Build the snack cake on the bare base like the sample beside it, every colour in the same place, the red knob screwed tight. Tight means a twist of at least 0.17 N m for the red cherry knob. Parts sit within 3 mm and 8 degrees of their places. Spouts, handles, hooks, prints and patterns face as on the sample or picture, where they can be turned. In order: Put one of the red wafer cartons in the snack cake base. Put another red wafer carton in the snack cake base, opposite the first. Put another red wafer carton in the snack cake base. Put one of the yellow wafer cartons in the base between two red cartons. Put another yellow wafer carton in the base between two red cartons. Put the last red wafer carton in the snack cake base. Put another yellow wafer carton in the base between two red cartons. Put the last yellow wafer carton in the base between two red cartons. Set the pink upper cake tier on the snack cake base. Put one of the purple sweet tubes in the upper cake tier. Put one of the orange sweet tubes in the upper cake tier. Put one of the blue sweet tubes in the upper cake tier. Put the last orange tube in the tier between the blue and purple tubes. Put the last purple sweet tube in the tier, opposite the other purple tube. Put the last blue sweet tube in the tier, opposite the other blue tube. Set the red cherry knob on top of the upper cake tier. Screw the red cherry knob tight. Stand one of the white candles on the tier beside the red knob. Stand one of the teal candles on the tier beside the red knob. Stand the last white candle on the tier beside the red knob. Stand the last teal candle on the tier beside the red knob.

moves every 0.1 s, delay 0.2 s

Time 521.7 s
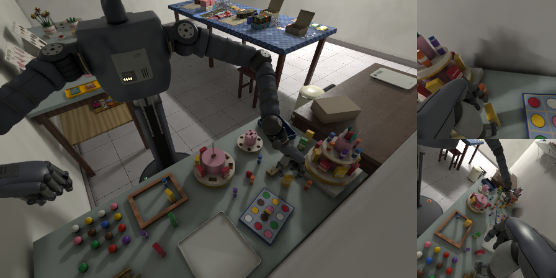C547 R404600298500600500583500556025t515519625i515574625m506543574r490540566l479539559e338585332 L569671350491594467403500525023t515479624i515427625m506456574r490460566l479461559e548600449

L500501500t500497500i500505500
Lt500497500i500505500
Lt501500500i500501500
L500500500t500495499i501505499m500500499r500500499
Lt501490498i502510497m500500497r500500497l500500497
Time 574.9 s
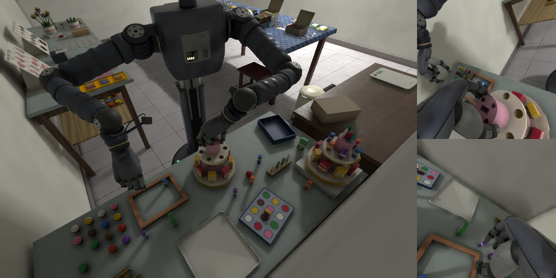C547 R435639328500600500543500410025t514520624i515574625m507544574r490541566l478539559e359584398 L494640371500600500600500507049t515485624i524422626m506421625r490458556l478459551e572603425

hold
L500500500
hold
Rt501499501i500502501m499500501
Rt500492502i501509502m499501511
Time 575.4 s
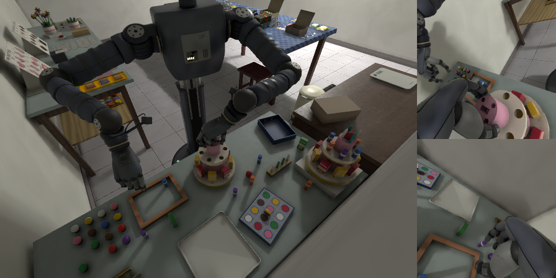C547 R435639328500600500543500410025t514520624i515574625m507544574r490541566l478539559e359584398 L494641371500600500600500507049t515485624i524422626m506421625r490458556l478459551e572603425

Rt500481501i502519501m498513533
Rt500474499i505524499m498541547
Rt501476497i507520497m500554538
Ri507513497m502548517
Ri504506499m502527503
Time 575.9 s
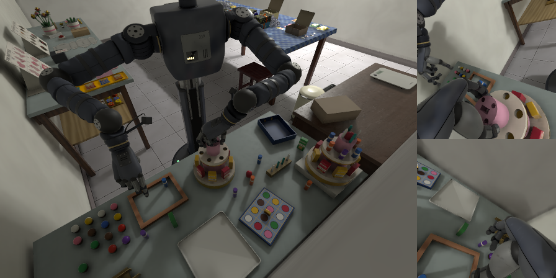C547 R435639328500600500543500410069t515498625i518597626m504567617r490541566l478539559e359584398 L494641371500600500600500507049t515485624i524422626m506421625r490458556l478459551e572603425

Rm501512500
Rm500505500
hold
R500499498t500512501i500490501m500494499
R500499493500499500500t500517501i500485501m500488499 L500502500
R499500485500498500500t500516501i500486501m500489500 L500505500
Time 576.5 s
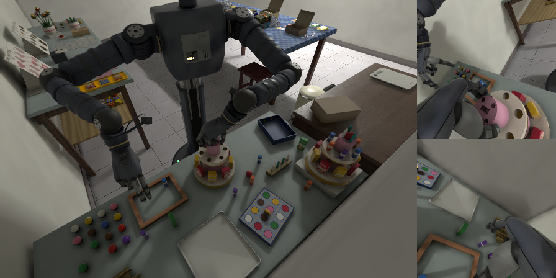C547 R435639328500600500543500410096t515488623i523605624m506606626r490541566l478539559e360584397 L494641371500600500600500507049t515485624i524422626m506421625r490458556l478459551e572603425

R497500475500496500500t499514500i500489500m500487500 L500506501
R496500469500495500500t500514500i500489500m500487500 L500506500t500479496i499511498
R497500470499495500500t500513500i500490500m500488500 L501506500
R498504473499494500500t500511500i500489500m500488500 L500505500
R497514472499493500500t500509500i500488500m500488500 L500503500
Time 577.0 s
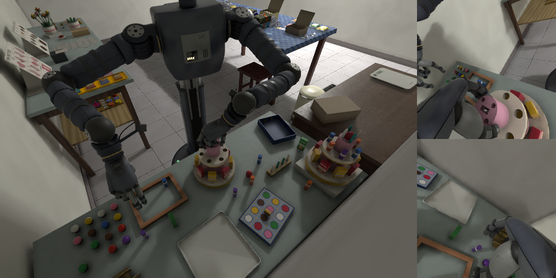C547 R434639316500600501549501413057t515513624i523583626m506586625r490541566l478539559e365586392 L494644371500600500600500507049t515485624i524422625m506421625r490458556l478459551e572604426

R496525472500492500500t500508500i500489500m500488500 L500502500t501487498i499506499m500506499
R497538477500491500500t500502500i500494500m500495500 L500502500t500498500i500501500m500501500
R498544484499490500500t500502500i500497500m500495500 Lt500501500i500499500m500499500
R499543492499492501500i500498500m500499500 L500501501t500502500i500498500m500497500
R500535497499495501500t500505499i500496499m500497499r500500498l500500499 Lt500503500i500496500m500496500
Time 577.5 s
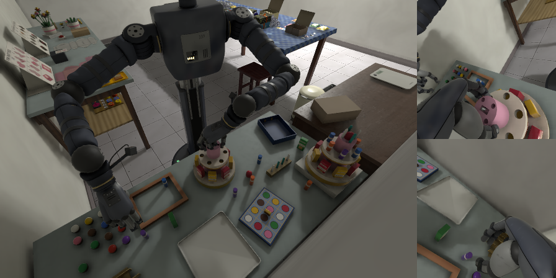C547 R432653302501600501562500421031t515524624i523569626m506571625r490541566l478539559e374594386 L494645371500600500600500507051t514487624i524421625m506420626r490458556l478459551e572605426

R500524500499497500500t500499500i500499500m501500500r500499500l500500501 L501500501t500506500i500494500m500494500r500501501l500501501
R500514500499498500500t500504499i500498499m500497499r500500499l501500500 L500496500t500506500i500493500m500495500r500501504l500501504e502495499
R500506500t500499500i500501500m500501500r500500501l501500501 L500490500i500496500l500501503
R500501500500500500500t500505499i500498499m500498499r500500499l500500499 L502484499500499500500t501501500r500501507l501501506
Rt501508498i500497499m500497499r500500497l500500498 L506478494500497500500
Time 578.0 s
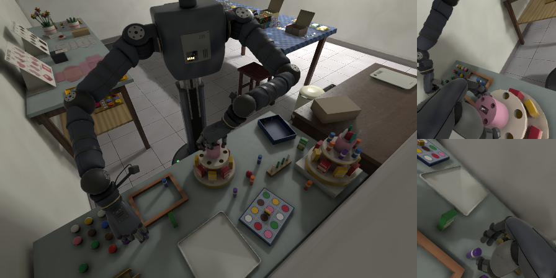C547 R432668300500600500568500427025t515527624i523566625m506568625r490540565l479539559e378600385 L494644371500600500600500507065t514493624i524414625m506414626r490459559l478460553e573603426

Rt501511498i500495499m500495499l501500497 L514477487500495500500t501493500i500507500m500507500r500501505l501501504
Rt500496501i500503501m500501501r500500502l500500501 L526482477500491500500t500488500i500512500m500512500
Rt499492502r500500502l500500502 L536488470500487500500t500488500i500512500m500512500l500500501
Rr500500502 L542491468500485500500t500489500i500512500m500512500
R500499500r500500501 L545494470500484500500t500490500i500505500m500506500e510490505
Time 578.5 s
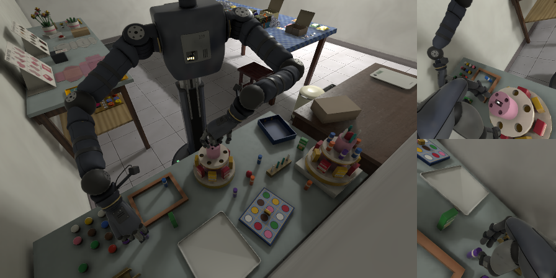C547 R431668300500600500568500426019t516532623i523565625m506566624r490540564l479539558e378600385 L502634363500600500598500518049t515486625i524422625m506422626r490460566l479461559e575598425

L546496473500483500500t500498500i500505500m500506500e511491507
L545497478500482500500t500497500i500503500e511493507
L543499482499483500500t500498499m500503499
L539499486499485500500t500499500m500501500
L534500490500487499500t500496499i499503499m500502499
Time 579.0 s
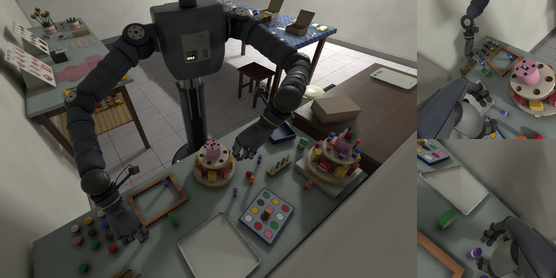C547 R431668300500600500568500426027t515526624i523567625m506568625r490540566l479539559e378600385 L527631347499600500587500549030t515477625i524431625m506432626r490460566l479461559e581594428

L532500492500487499500t500500501i499500500m500499500
L534501494500487500500t500499500m500499500
L539503495500485500500i500499500
L544506497499483500500
L547509499499482500500e514499516
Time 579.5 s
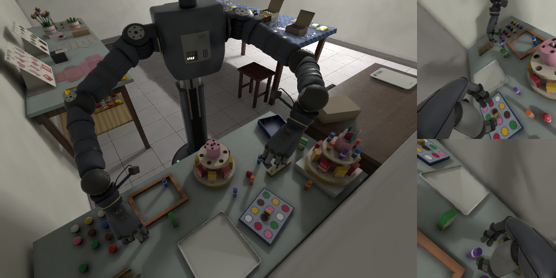C547 R431668300500600500568500426027t515526624i523567625m506568625r490540566l479539559e378600385 L546632341499600500572500570027t515474624i523432625m506432625r490460566l479461559e586593433

L549513502500482499500
L547518505500482499500
L545526507500482500500
L541532508500482500500
L534539508500483500500
